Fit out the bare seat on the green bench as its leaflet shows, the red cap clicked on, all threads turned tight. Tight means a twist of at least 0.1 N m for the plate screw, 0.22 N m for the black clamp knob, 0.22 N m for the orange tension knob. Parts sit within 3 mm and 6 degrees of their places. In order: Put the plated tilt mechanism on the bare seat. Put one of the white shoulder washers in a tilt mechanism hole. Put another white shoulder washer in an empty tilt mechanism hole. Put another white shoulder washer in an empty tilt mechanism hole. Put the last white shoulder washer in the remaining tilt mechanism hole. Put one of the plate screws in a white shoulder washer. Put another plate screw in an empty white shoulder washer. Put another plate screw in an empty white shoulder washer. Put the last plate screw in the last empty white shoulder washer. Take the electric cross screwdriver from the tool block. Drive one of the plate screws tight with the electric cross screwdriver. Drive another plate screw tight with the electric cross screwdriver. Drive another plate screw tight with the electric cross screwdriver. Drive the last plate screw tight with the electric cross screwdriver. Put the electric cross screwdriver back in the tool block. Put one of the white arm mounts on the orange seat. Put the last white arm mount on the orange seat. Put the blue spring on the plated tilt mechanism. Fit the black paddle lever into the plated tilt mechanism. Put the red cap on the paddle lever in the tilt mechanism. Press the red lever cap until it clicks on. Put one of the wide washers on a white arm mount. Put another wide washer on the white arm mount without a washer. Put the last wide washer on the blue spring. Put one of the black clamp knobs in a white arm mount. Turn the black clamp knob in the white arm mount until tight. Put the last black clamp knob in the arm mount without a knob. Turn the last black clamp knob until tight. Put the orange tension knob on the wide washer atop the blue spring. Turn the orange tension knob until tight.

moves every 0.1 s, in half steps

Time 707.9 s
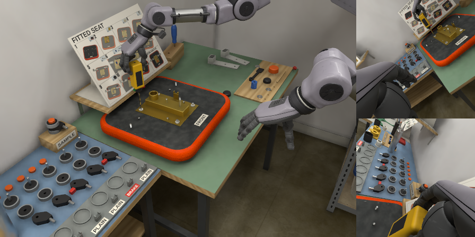C538 R454659533500600501412500453036t512519624i522569625m505571625r488543556l472540550e554605550 L552641409496600492587500451096t515512623i526395624m505394625r484394622l460398603e644632404

Rt512541485
hold
hold
hold
R504506499
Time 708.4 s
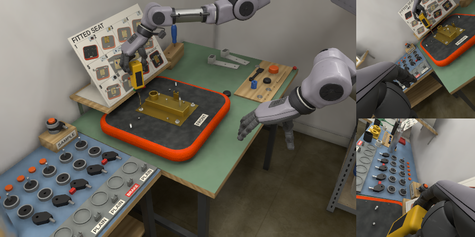C538 R454659533500600501412501453036t515519624i522569625m505570625r488543556l472540550e554605550 L552641409496600492587500451096t515512623i526395624m505394625r484394622l460398603e644632404

R502502500
R502500500
hold
R500498500500498502500
R500498500500492502500
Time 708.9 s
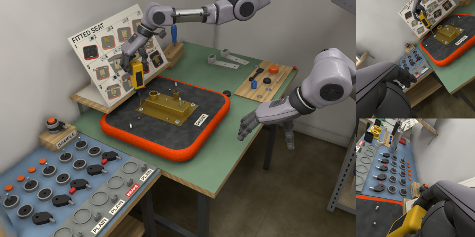C538 R454659533500600501412501452036t516519625i523570625m505570625r488543556l472540550e554605550 L552641409496600492587500451096t515512623i526395624m505394625r484394622l460398603e644632404

R500496500500490500500
R500496500500488500500
R498496500498490500500
R498496500498492500500t504541485
R498494500500494500500
